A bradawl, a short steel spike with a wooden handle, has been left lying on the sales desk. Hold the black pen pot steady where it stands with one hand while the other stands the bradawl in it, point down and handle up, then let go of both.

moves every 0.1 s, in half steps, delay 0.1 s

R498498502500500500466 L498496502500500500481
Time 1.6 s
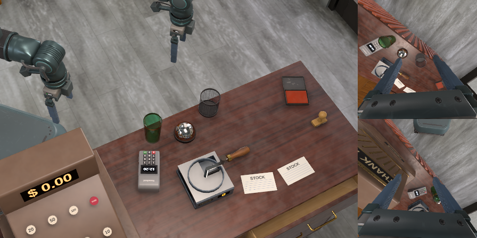C559 R437827449500600501531499595080e412764456 L520827506500600500531500595080e496764515

R505498505500498498500 L500496500498500500500
R516496511499496496500 L503496496494502499500
R536496524499490494500 L509496494487504495500
R558496534498484491500 L514494491479506494500
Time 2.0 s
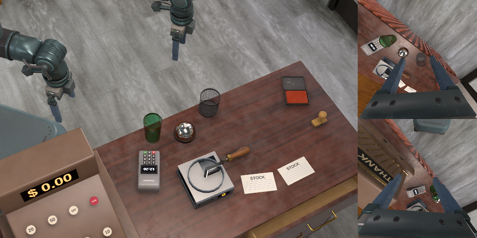C559 R439827451502600500529499596074e413764457 L521827506501600497532503595061e496764516

R579496543497480487500 L519490488471506492500
R591494543495478485500 L523484486467508491500
R598494540495478485500 L526480485467508489500
R601492535495476485500 L526474485467508489500
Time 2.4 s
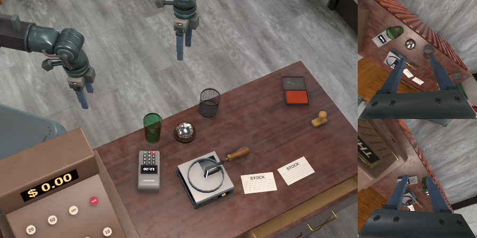C559 R457826459511599498515500599046e423764464 L525825503506597476538520590061e497764524

R603492527493476484500 L526470485468508487500
R604490521491478484500 L526466485468508487500
R605488517491478484500 L524462484468508487500
R604488511493478486500 L526458485468508487500
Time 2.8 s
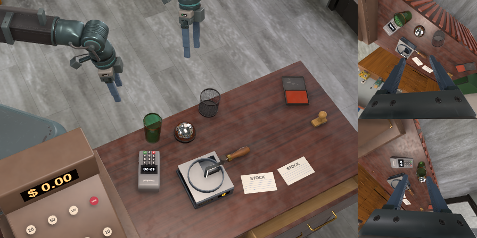C559 R482825465524597495496506600046e442764471 L532818499512586451546539580061e500764535

R605488505491480486500 L526456485470506488500
R606486501491480486500 L526454485470506488500
R605486495491480486500 L525450487470506488500
R604484491488480487500 L525448487472506488500
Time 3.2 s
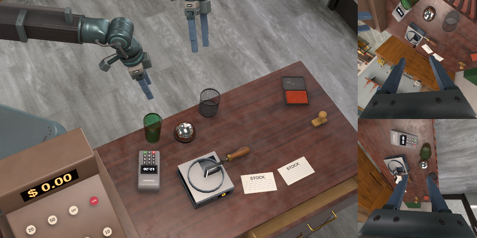C559 R505823466533594493482513598046e458764472 L538810496516572433554551568061e503764542

R605484487488480487500 L525448487472504488500
R605484485488482487500 L525446487472504486500
R602482478488484487500 L523444486474504487500
R601482476488484487500 L523444486474504487500
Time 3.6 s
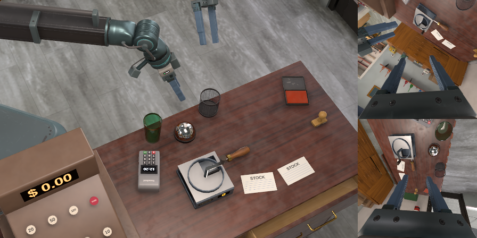C559 R528821463543590490471524593046e476764471 L544799493520556420561557555061e506764547

R599482473488484489500 L523444488474504489500
R600482471488484489500 L522444490476504489500
R601480467488484489500 L522444490476502487500
R599480465488486489500 L523442488476502487500
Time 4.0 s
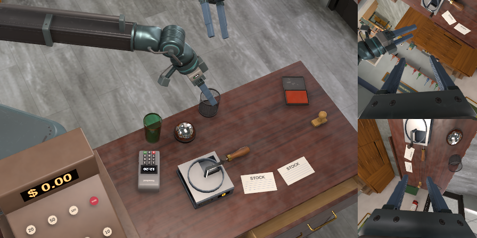C559 R549818457550586488463534586046e492764466 L549789491522539411567561543061e510764550

R588480467488488489500 L518446489478502489500
R573482472489490492500 L516454493482502490500
R553486478493492494500 L509464494487500493500
R534488484496494497500 L505476495493500496500
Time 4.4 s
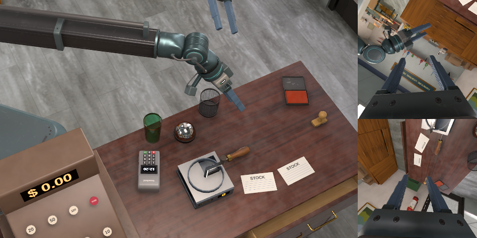C559 R566816451556582486458542580046e506764462 L553780489523526406571561534061e513764551

R516490491498498498500 L500484498496500497500
R503492496498500498500 L500490500
L498494500498500500500
hold
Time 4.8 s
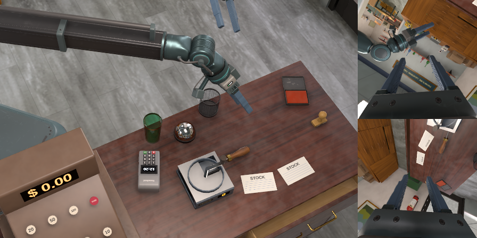C559 R568815450557581486458544579046e507764461 L554779489523524406572561533061e514764551

R498496500
R498498500 L496498499
R498504500e502510498 L498504500e502510500
R498512500e502518498 L498512500e502518500
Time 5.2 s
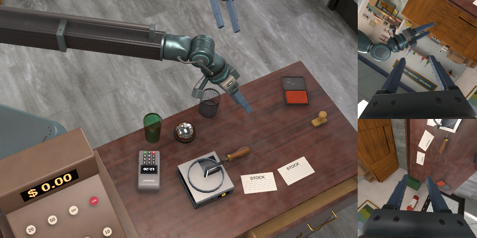C559 R568816450557581486458544579046e507764461 L554780489523523406572561533061e514764551

R498522500e502528498 L498522500e502528500
R498530500e502534498 L498530500e502534500
R496538499e504540499 L496538499e502540500
R496546499e507544497 L496546499e502544498
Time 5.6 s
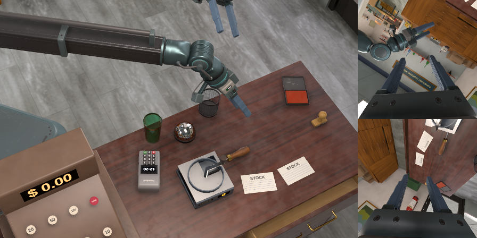C559 R568823450557581486458544579046e507772461 L554787489523523406572561533061e514772551

R498552500e511546496 L496552499e502546498
R498552500e511544496 L498552500e504544499
R498552500e509544498 L498550500e504544499
R496548499e504544499 L498546500e502544498
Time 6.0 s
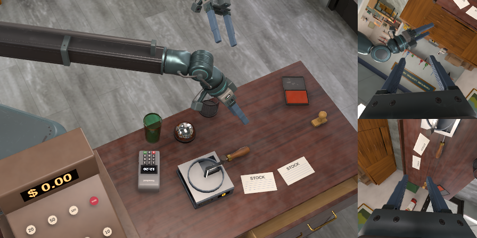C559 R568832450556582486457543580046e508779461 L554797489523525406572561534061e514779551

R498546500e502546498 L496544499e502546500
R498548500e504546499 L496546499e502546498
R498550500e504546499 L498548502e502546498
R498550500e504546499 L498546500e504546499
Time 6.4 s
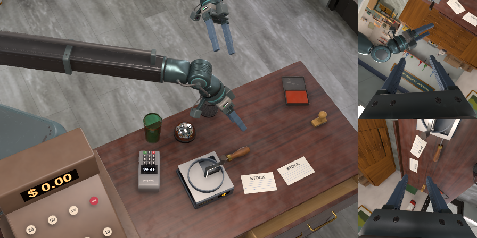C559 R568844449555582486457543580046e508792461 L554808489523525406572561534061e514792551

R498548500e502544498 L498546500e502544498
R498548502e502546498 L498546500e502546498
R496548501e502546498 L498546500e502546498
R498548500e502546498 L498546500e502546500
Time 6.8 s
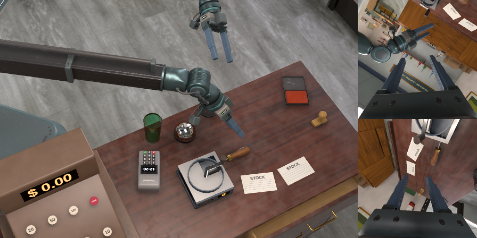C559 R568852450555582486457543580046e508799461 L554817489523525406572561534061e514799551

R498548500e504546499 L496546499e502546500
R498546500e502544498 L496544499e502544500
R498548500e504544499 L498546500e502544498
R498548500e504546499 L498544500e502546500
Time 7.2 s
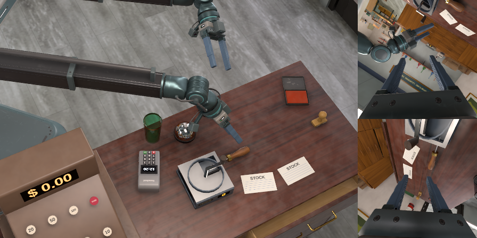C559 R568863450556582486457543580046e508812461 L554828489523525406572561534061e514812551

R498548500e502546498 L498544500e502546500
R496548499e502544498 L498546502e502544500
R498548500e504544499 L498548502e502544498
R498548500e504544499 L498546500e502544498
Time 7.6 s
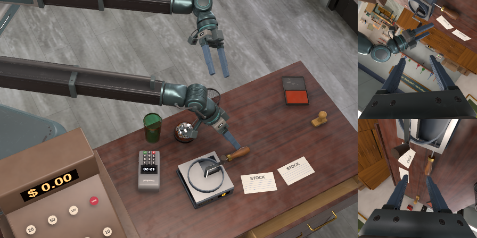C559 R568872450555582486457543580046e508819461 L554837489523525406572561534061e514819551

R498548500e504544499 L496544499e502544498
R498544500e500546498 L496542499e502546498
R498538500e498544500 L498536500e502544500
R498530500e496540501 L498528500e504540501
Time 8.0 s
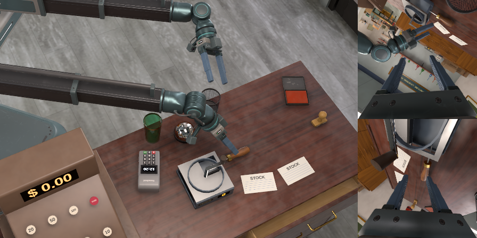C559 R568883449556581486458543580046e508832461 L554847489523524406572561533061e514832551

R498518500e500526500 L498518500e502526500
R498504500e502510498 L498506500e502510500
hold
R498494500
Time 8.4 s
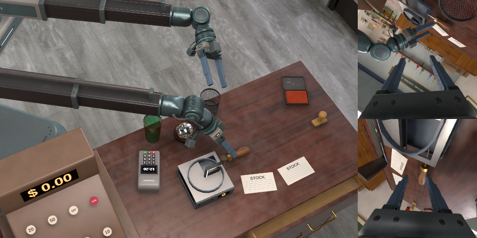C559 R568886450557581486458544579046e507835461 L554850489523523406572561533061e514835551

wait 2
R499492504501496496493
R498488508503494495500
hold
R498492502500498498500
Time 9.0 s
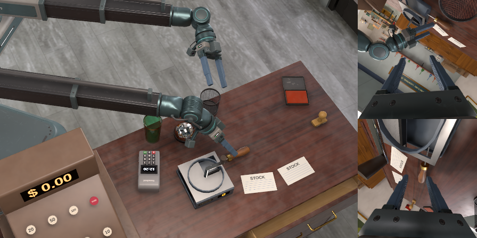C559 R568885450559580488457544579039e506835461 L554850489523523406572561533061e514835551

hold
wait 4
R498496500
R498506500e502510498 L498504500e502510500
R498522500e502528498 L498522500e502528500
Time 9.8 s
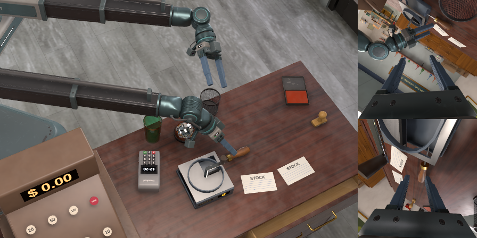C559 R568885451560579488457544579039e506835461 L554850489523523406572561533061e514835551

R498538500e504540499 L498538500e502540498
R498544500e504546499 L498544500e502546498
R498542500e502546498 L498542500e502546500
R498530500e502536498 L498530500e502536500
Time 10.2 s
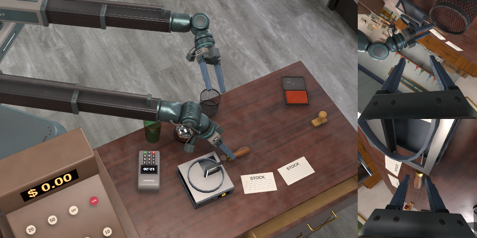C559 R568894451560579488457544579039e506843461 L554859489523523406572561533061e514843551

R498512500e502518500 L498512500e502518500
hold
hold
hold
hold
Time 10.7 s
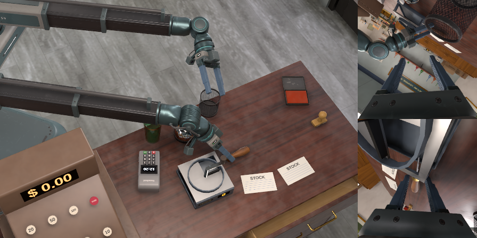C559 R568898451560579488457544579039e506847461 L554862489523523405572561533061e514847551

R500498498502500502491
R503502496501502504461
R503500496501502504500
hold
R503498496
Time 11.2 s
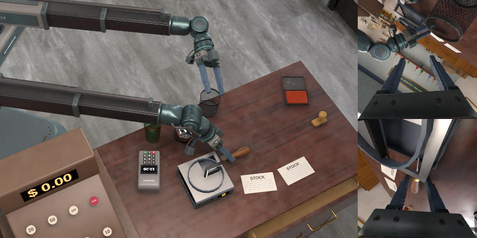C559 R568898451558581489456542579033e507847460 L553862489523523405572561533061e514847551

hold
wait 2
R501494504
R504492509498500498500
R509488516499500494500
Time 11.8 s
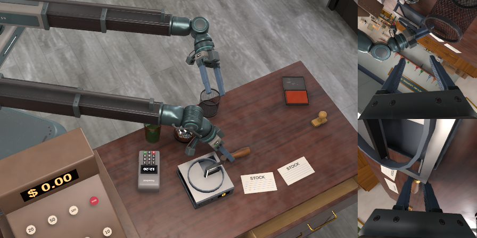C559 R569898451558581488456543579024e508847461 L554863489523523405572561533061e514847551

R512484519500500492500
R512482521500498492500
R514482521500498492500
R511484517499500494500
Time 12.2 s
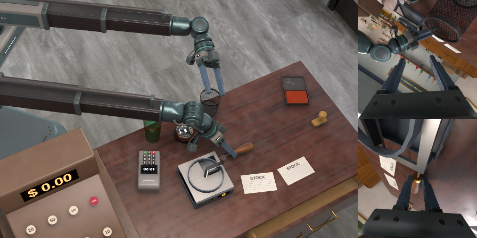C559 R572897455562578488458545579024e508847465 L554863489523523405572561533061e514847551

R506486511499500496500
R501490504
R500492502500500498500
hold
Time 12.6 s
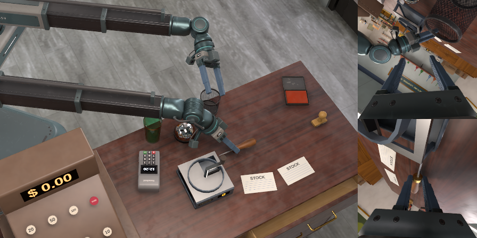C559 R574895457564576488459547578024e508847466 L554863489523523405572561533061e514847551

R498494500
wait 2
R498490500 L498490500
R498476500e502482498 L498478500e502482500
R498458500e500466498 L496460499e502466500
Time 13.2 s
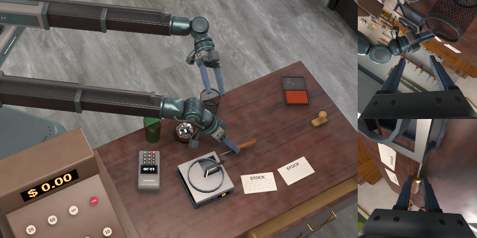C559 R574895457564576488460547579024e508847466 L554862489523523405572561533061e514847551

R496446499e500456500 L496448499e502456500
R496446499e502454498 L498448500e502454500
R498458500e502462498 L498458500e502462498
R500474500e504478499 L498474500e502478500
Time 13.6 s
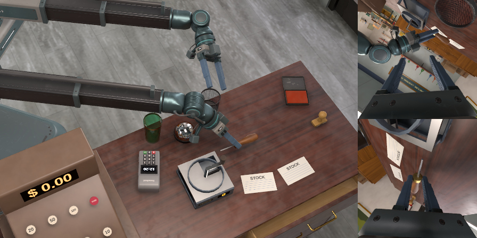C559 R574886457564576488460547578024e508839466 L554853489523523406572561533061e514839551

hold
hold
R497492504503500496500
R495488505505498495500 L500492500
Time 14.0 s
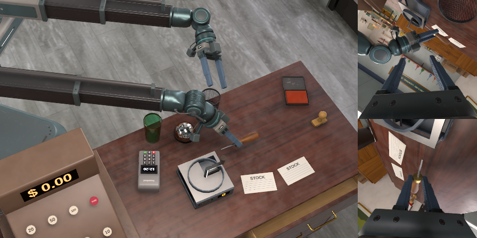C559 R574884457564576488460547579024e508836466 L554851489523523406572561533061e514836551

R494482509508496489500 L504488499496500499500
R495474515513494484500 L509484498496500499500
R493466523517494479500 L511482496494500499500
R490458527519492477500 L513478497492500498500
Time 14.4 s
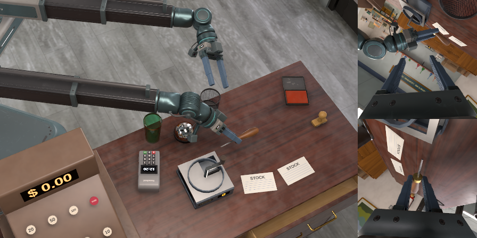C559 R573880460572569497462544581024e503836464 L556849489523520405572562531061e516836551

R486454528521492476500 L513476495492502500500
R484450527524492474500 L513478495492502500500
R482446529522492474500 L515478495492500500500
R480442527522492474500 L515476497492500498500
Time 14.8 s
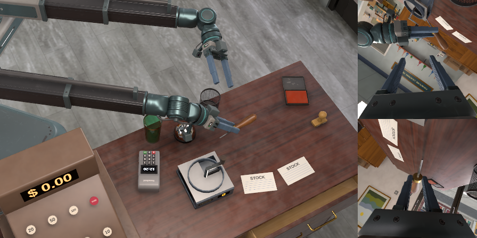C559 R571872465582557510464538585024e495836462 L559846488522515404572564527061e519836551

R478440528522492474500 L515474497490500498500
R476438528524490474500 L515476495492500498500
R472438529521490476500 L517476495492500500500
R470438527521492476500 L515476495492502500500
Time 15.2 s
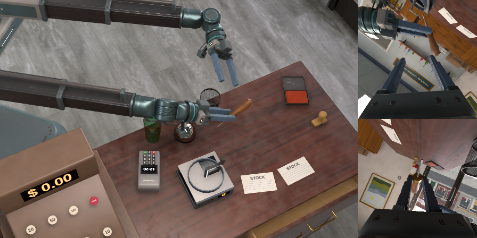C559 R565859472590536524464529589024e484836460 L563842487522508403573565522061e524836551

R473444523519494479500 L513476497492502498500
R476454518516494483500 L511480498494500499500
R483466511511494488500 L506484499496500499500
R488476508507496493500 L502488498498500500500
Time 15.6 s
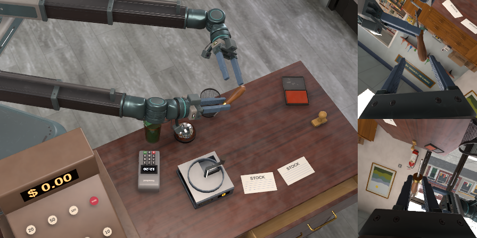C559 R561851476592523531464524590024e478836460 L566839486522503402573566518061e527836550

R493486505
R496492501500500498500
L498494500500500500500
R498494500
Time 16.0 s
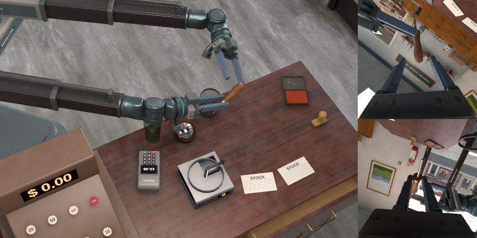C559 R560850476592521532464523590024e477836460 L566839486522503402573566518061e527836550

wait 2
L500496490500500502495
L504496478502500502489
L507498465501500504500
L508498461501498504486
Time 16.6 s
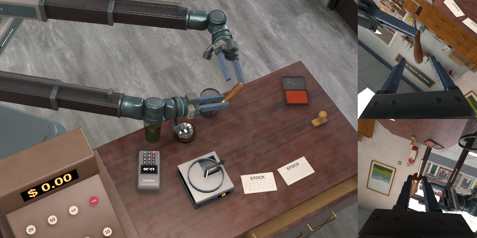C559 R560850476592521532464523590024e477836460 L567839483521503402572567518051e529836547

L507498467
L504496480502500502500
L500496490
hold
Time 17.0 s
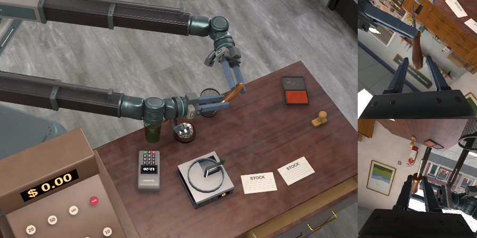C559 R560850476592521532464523590024e477836460 L569839477522504403571568519044e530836542

hold
L498494500500500500460
L498494500500500500460
L498494500500500500460
hold
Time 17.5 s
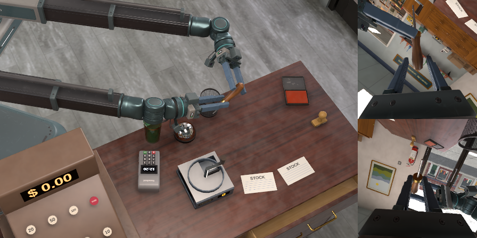C559 R560850476592521532464523590024e477836460 L569839477522504402570569519043e530836542

hold
L498494500500500500471
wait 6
R498494500500500500524
hold
hold
hold
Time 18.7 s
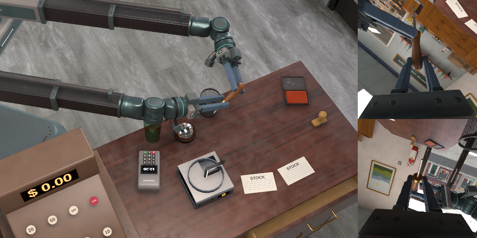C559 R560850476592521532464523590024e477836460 L569839477522504402570569519027e530836542

hold
hold
R498494502 L498494502500500498500
R494492507 L499494506501500496500
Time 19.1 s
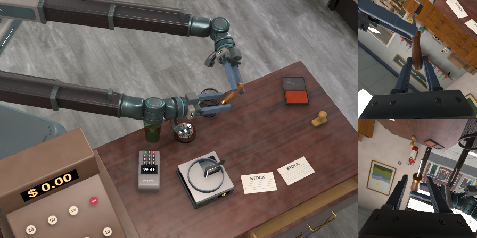C559 R560850476592521532464523590048e477836460 L569839477522504402570569519027e530836542

R492490517502500498500 L502496513502500492500
R489486533503500496500 L507496524503502484500
R486486550503502496497 L509496537505502476500
R479490571504502499500 L505494546506502471500
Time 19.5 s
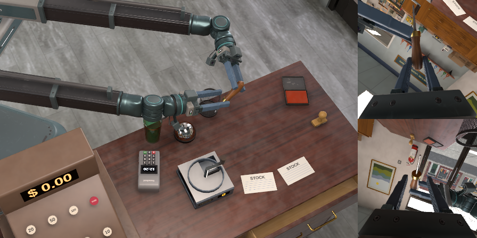C559 R559849481593519532464523591048e475836466 L570840481521504402576562520027e532836546

R474498587507504504500 L496492550507504467500
R472514588508504512500 L480488547505506464500
R471528582508504520485 L466484546503506464500
R471542563509504526500 L453482541501506464500
